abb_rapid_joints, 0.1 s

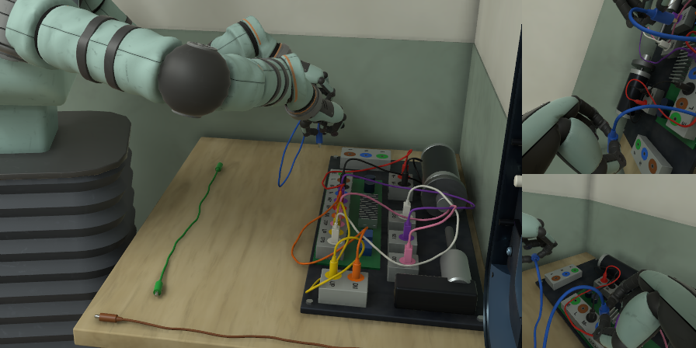R joints 70 56 -78 104 60 -40 100, 518 -66 1007, -6 55 -83, 100 8 -2, 2, tips 14 29 91, 16 48 93, 6 37 53. L joints 35 18 -29 106 27 -91 39, 550 94 1012, 40 21 -89, -85 45 -28, 2, tips 15 -27 91, 15 -47 92, 6 -37 53. Torso joints 330. Base. Camera 271 -1317 1484, 10 91 -40, 99 -11 1
T_ROB_R: MoveAbsJ [70.5,55.5,-78.5,104.5,60.2,-40.2,100.5], vmax, fine, tool0;
T_ROB_R: g_MoveTo 1.6;
T_ROB_R: Set_thumb [14.1,28.6,90.7];
T_ROB_R: Set_index [15.8,48.2,93.0];
T_ROB_R: Set_middle [5.6,37.4,53.2];
T_ROB_L: MoveAbsJ [35.5,17.8,-28.8,106.4,27.4,-90.7,38.6], vmax, fine, tool0;
T_ROB_L: g_MoveTo 2.5;
T_ROB_L: Set_thumb [15.1,-27.1,91.0];
T_ROB_L: Set_index [15.3,-47.1,92.5];
T_ROB_L: Set_middle [5.6,-37.3,53.0];
Set_torso [329.6];
Set_base [0.0,0.0,0.0];

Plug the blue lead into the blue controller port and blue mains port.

T_ROB_R: MoveAbsJ [70.9,52.3,-82.9,93.4,67.8,-22.3,84.4], vmax, fine, tool0;
T_ROB_R: g_MoveTo 0.4;
T_ROB_R: Set_thumb [16.8,46.2,79.4];
T_ROB_R: Set_index [19.4,29.5,79.1];
T_ROB_R: Set_middle [5.6,36.9,53.9];
T_ROB_L: MoveAbsJ [42.0,17.6,-34.0,96.6,25.7,-79.5,32.4], vmax, fine, tool0;
T_ROB_L: g_MoveTo 0.0;
T_ROB_L: Set_thumb [17.0,-45.9,79.4];
T_ROB_L: Set_index [19.9,-29.1,78.6];
T_ROB_L: Set_middle [5.6,-36.8,53.3];
Set_base [0.1,0.1,0.0];
